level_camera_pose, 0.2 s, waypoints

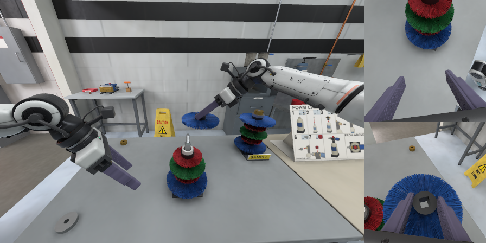R 83 206 503, -61 71 36, 51 0 86, 49. L -162 315 273, 40 89 21, 58 -7 -81, 84. Base. Camera 469, 0 43 90, 100 0 0
R521552376439571536551500586049 L459579318540589521558493419084 B500500500

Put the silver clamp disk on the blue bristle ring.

R518544368437571532545500589039 L448583315548586517547492412084
